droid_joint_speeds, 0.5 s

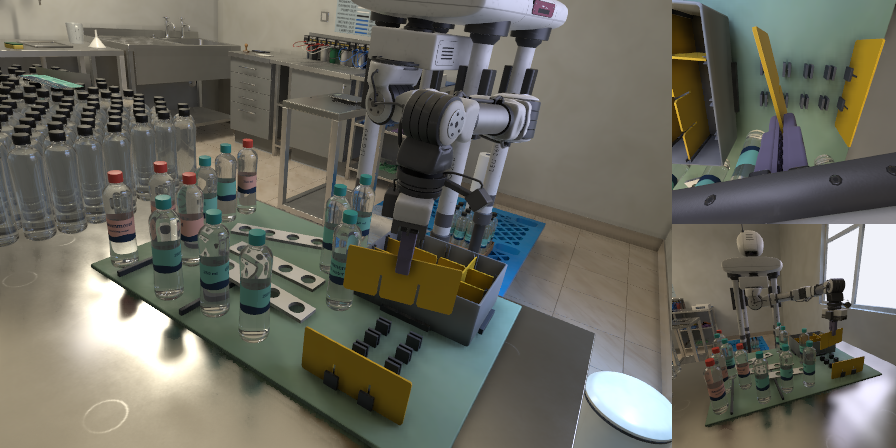R joints -83 97 86 82 -96 -95 63, 675 392 178, 1 0 -100, 88 47 1, 2. Torso joints 617. Base. Camera 1187 700 513, -67 -60 -43, -70 71 11

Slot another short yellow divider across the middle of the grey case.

[-0.29, 0.08, -0.07, 0.37, -0.11, -0.01, -0.79, 1.00, 0.000, 0.000, 0.000, 0.000]
